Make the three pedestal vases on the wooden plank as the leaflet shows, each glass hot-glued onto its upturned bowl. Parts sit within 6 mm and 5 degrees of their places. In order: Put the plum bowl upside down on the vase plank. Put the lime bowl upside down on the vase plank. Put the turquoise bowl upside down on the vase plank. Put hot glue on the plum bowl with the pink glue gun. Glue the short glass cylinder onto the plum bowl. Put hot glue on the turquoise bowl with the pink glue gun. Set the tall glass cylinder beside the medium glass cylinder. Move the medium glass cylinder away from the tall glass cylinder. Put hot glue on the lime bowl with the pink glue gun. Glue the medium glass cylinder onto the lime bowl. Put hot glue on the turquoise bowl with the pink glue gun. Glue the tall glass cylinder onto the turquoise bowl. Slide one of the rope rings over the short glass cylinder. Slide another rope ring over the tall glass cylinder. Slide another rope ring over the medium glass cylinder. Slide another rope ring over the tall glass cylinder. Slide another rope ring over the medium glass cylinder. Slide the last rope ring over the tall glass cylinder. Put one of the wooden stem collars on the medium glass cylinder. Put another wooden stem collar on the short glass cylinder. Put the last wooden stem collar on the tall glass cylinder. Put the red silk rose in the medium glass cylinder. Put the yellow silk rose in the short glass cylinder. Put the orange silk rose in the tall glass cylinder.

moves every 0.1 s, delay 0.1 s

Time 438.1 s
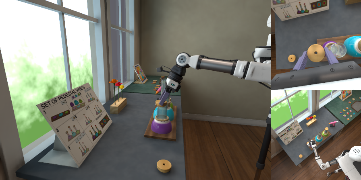C515 R533564445458590508520501598056e633520391

R516496509501506499500
hold
hold
hold
hold
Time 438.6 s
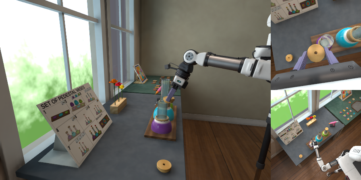C515 R541562449460591513530500595056e637519389

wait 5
R499500504
R498501509
R495502517
R493503523
R492504526
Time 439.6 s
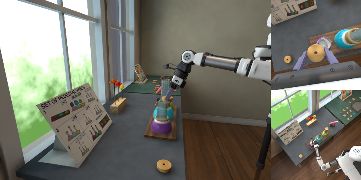C515 R539562454460591513530500595056e635519390

R492506526
R494509520
R496511513
R498511506
R499511502
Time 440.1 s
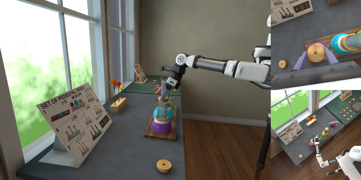C515 R536567464460591513530500595056e626521395

R500510500
R500509500e500501498
R500506500
R500504500
hold
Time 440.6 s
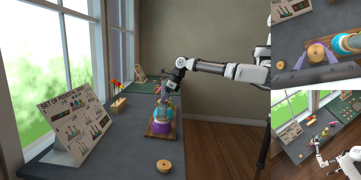C515 R536570464459590513530500595056e626522396

hold
R500504500500500500519
hold
hold
hold
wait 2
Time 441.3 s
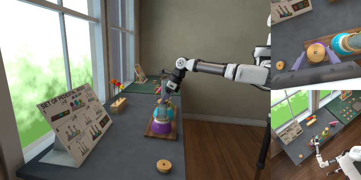C515 R536571464459590513530500595071e627523395

R501496500
R502490498
R502482492500498499500
R501474483500495499500
R497474470499490499500
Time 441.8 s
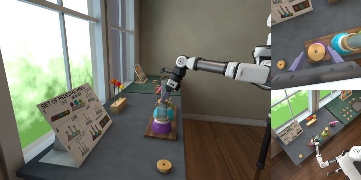C515 R537567463460591513529499596075e627521395

R493482458500486498500e510487494
R490497448500484498500e513493492
R488513442500482498500e513501492
R487523439499481499500
R488528438499481499500
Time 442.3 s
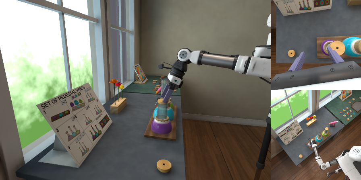C515 R533562441460592503505499600075e633517392

R488528439499481500500
R489530439500481501500e508514496
R491534442500481502500e506514497
R492539445499481502500
R493541452499482502500
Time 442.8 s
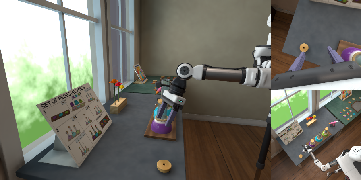C515 R528578409462592489471499596075e637524389

R494539460499484502500
R496534471499488501500
R497523482499492501500
R498513490499495501500
hold
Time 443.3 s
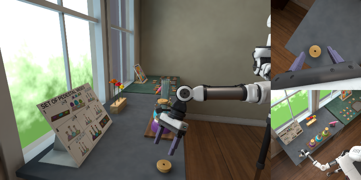C515 R525596390465591479448500585075e635534391

hold
hold
hold
hold
R501503499500500500507
R502506499
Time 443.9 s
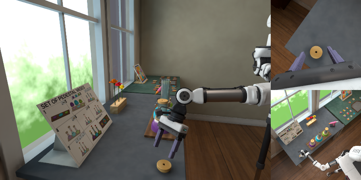C515 R525597389465591477446500584075e635534391

R503512498
R503517498e503505500
R502522498
R501523499
R500522500
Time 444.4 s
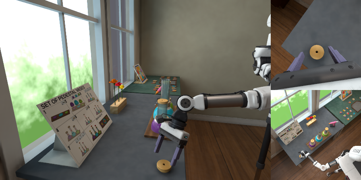C515 R526606388465591477446500584082e636537391

R500519500
R500514500
R500508500
R500503500
hold
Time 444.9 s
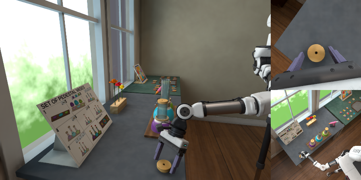C515 R526613388465591477446500584082e636542393

R500500500
hold
R500500500500500500460
R500500500500500500460
R500500500500500500460
hold
R500500500500500500460
R500500500500500500460
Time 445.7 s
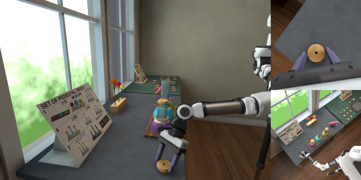C515 R526613388465591477446500584057e636542393

R500499500500500500490
R500495500500500500490
R500489501500500500490
R501478505
R503469512
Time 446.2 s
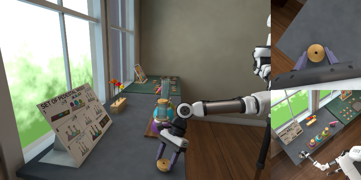C515 R526611389464591477446500584056e636541392

R506460524500501500500e505477493
R509455535500502500500
R511453544500504500500
R512454551500508499500
R512454555500513499500
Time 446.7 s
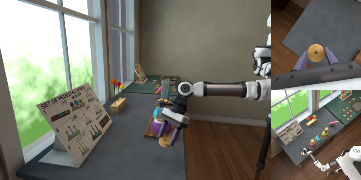C515 R530590402463590478449500586056e638530389

R512455557500518499500e499475499
R513458559500521500500
R514460561500523500500
R514462563501523499500
R514464563501523499500e487482508
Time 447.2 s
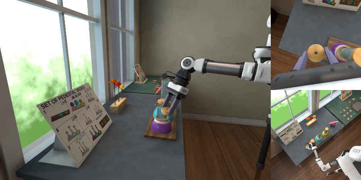C515 R536568432458590490478500598056e637519389

R515465564500524499500e486482509
R515464564500524500500e483482512
R515465565500523500500e479485515
R515466564500523500500e476484519
R514471558501521499500e477488519
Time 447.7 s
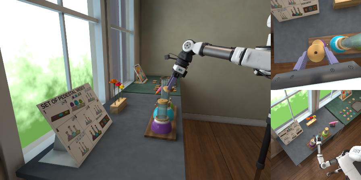C515 R543549465458591508519501598056e629510395

R513476550501518500500e480490518
R509482536501513500500
R506490523500508500500
R502496511
R500499503500501500500
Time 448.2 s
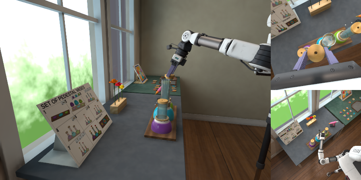C515 R549538487462591519545500589056e619506403

R500499500
hold
hold
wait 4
R499500504
R499500509
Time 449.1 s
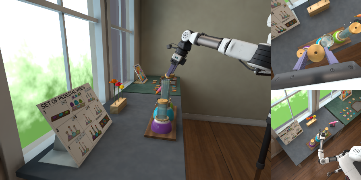C515 R549537488463591520546500589056e619505403

R497501517
R496501524
R496502528e484495518
R496504527e485495518
R497506521e489499513
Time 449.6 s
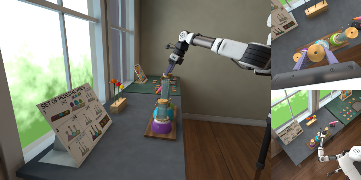C515 R547538498463591519546500589056e613504409

R498509513e493502508
R499511506
R500511502
R500510500
R500509500
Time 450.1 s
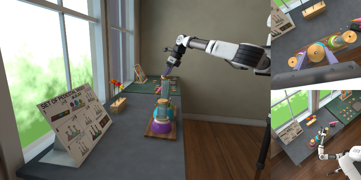C515 R546542504463591519546500589056e609505413

R500506500
R500503500
hold
hold
R500500500500500500519
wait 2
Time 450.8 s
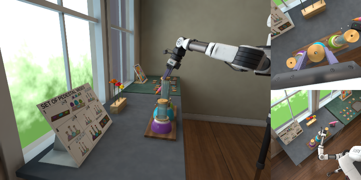C515 R546545504463591519546500589056e609506413

hold
hold
hold
hold
R501496499
R502492499
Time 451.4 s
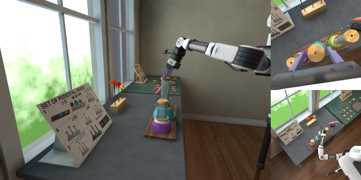C515 R546545504463591519546500589075e609506413

R503487498
R504484498
R504485498
R503489499e502492500
R501494499e502494499
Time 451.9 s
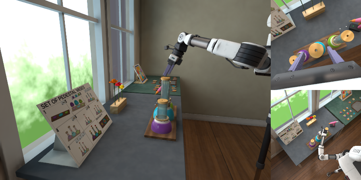C515 R548538503463591520546500589075e610504413

hold
hold
hold
B503501500
B512502500
B524505500
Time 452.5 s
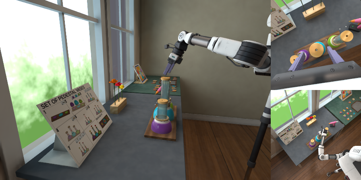C515 R548537503462591520546500589075e610502413

B536508500
B547510500
B555511501
B561513501
B565514500
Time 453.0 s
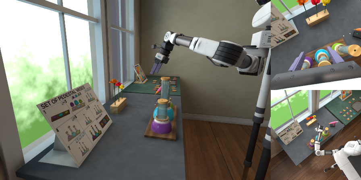C515 R526537508462591519546500589075e591502417

B566514500
B563513500
B558512501
B552511501
B543510500
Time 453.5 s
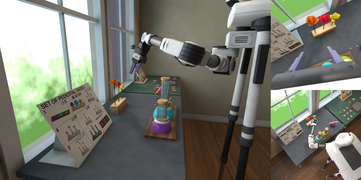C515 R493537516463591519546500589075e558502425

B532507500
B520504500
hold
hold
hold
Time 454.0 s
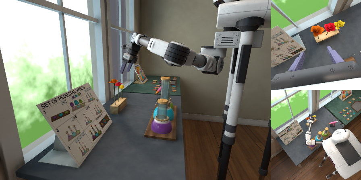C515 R481537519463591519546500589075e543502429

hold
hold
hold
hold
hold
hold
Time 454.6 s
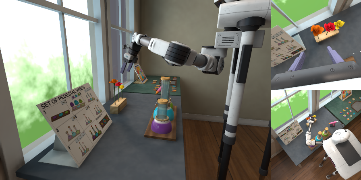C515 R481537519462591519546500589075e544502429

R499502503501498499513
R498503506502494497500
R495507511503489494500
R494510515504484492500
R493513518505479491500
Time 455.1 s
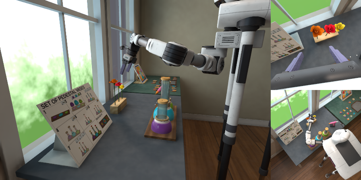C515 R480539522466592518535495593088e541503432

R493514519505476490500e484500524
R492515519504475489500e484498527
R492514519504475489500
R492512520504474490500
R491510520503474490500
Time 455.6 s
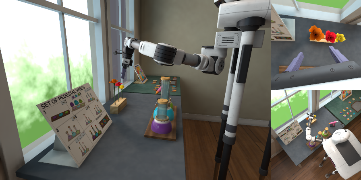C515 R476547532477596513490484598088e533503444

R491508521502474490500
R491507521502474491500e488499532
R490507521501474491500e490499532
R489507521501474491500e490500535
R489507521500474491500e491501537
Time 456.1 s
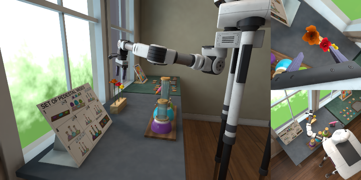C515 R471551543490599508444488582088e526504461

R489506520499474492500
R490505518498476493500
R491504515499479494500
R493503511499485496500
R496502506499491498500
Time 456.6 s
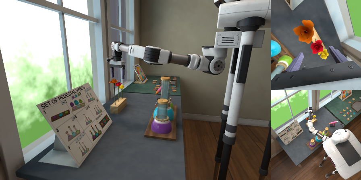C515 R465554552501600504414499551088e522505479

R498500503
R499500501500499500500
hold
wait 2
R501503500
R502507501
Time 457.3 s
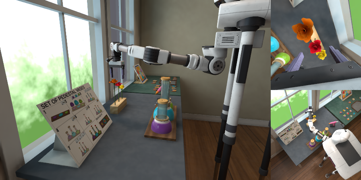C515 R464554553502600503411500546088e522506483

R502513501
R502519502e499506498
R502524501
R501525501
R501524500
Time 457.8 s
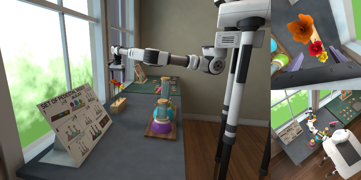C515 R466562554502600503411500546088e521509482

R500521501
R500515500
R500509500
hold
R500501500
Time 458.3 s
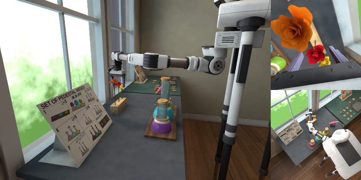C515 R466571554502600503411500546088e521514481

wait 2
R500500500500500500460
R500500500500500500460
R500500500500500500460
hold
R500500500500500500460
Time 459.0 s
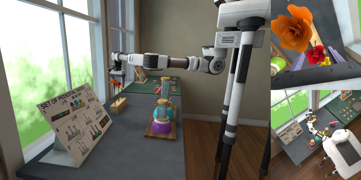C515 R466571554502600503411500546071e521514481

R500500500500500500460
R500500500500500500460
R500500500500500500490
R500497500500500500490
R500493500500500500490
R500484500e501489501
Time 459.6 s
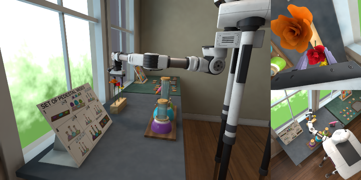C515 R466571554502600503411500546050e521514481

R500474500e501484503
R504465500e502481501
R511460500e503479497
R523460500
R535461500
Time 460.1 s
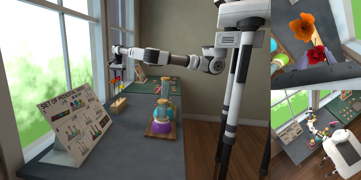C515 R467557554502600503411500546050e522506480

R547463499
R555465499e508478477
R560466499e510476478
R562466498e510477482
R563468498e510480485
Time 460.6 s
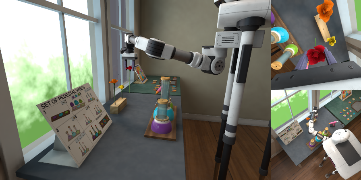C515 R491538554501600503411499546050e526495470

R563469497e510480488
R563469496e511479489
R562469494e511479491
R561469490e512479491
R560470486e513480490
